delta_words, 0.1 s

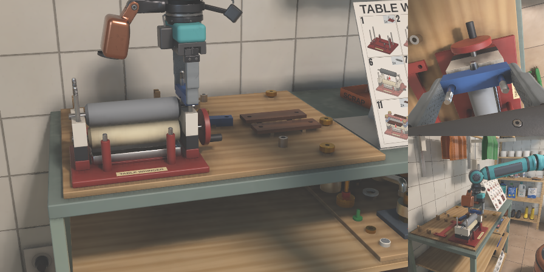R -34 251 902, 0 100 -1, 26 -1 -97, 83. Camera 1149, 0 35 94, 100 1 0

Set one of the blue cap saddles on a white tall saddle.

R down 13 away 1 tipaway 0 close 6
